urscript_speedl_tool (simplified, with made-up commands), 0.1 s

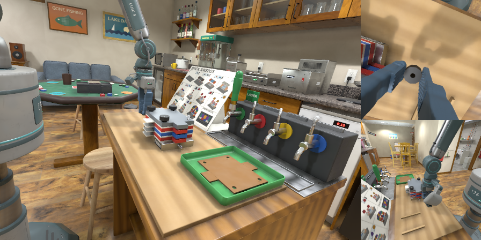R -138 226 788, 1 100 0, -52 0 85, 28. Camera 295, 3 30 95, 99 -10 0

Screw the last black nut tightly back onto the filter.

speedl(in_tool([0.032, -0.030, -0.240, 0.03, 0.02, -2.03]), a=5)
rq_move(255)
